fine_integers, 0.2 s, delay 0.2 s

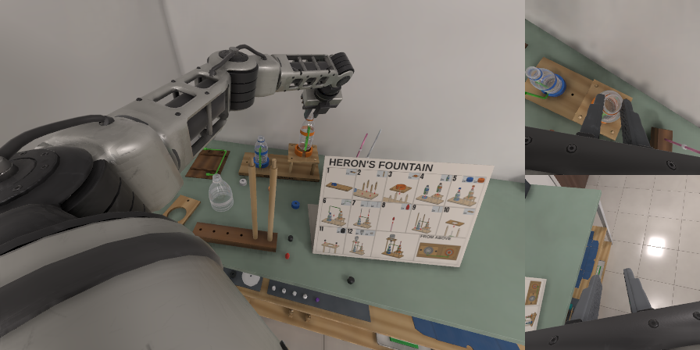R 338 -446 403, 47 -33 -82, -57 -82 0, 31. L 672 386 270, 35 45 -82, 79 -62 0, 23. Base. Head 45 43. Camera 98 58 573, 51 51 -69, 71 -71 0
33784,-44610,40307,27052,-8497,8519,3150,67203,38556,26958,-24935,-12145,-7818,2342,0,0,0,7852,7580

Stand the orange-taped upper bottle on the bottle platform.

33790,-44616,40299,27052,-8497,8517,3150,67150,38571,25816,-24931,-12147,-7814,2159,1,-5,-3,7827,7585
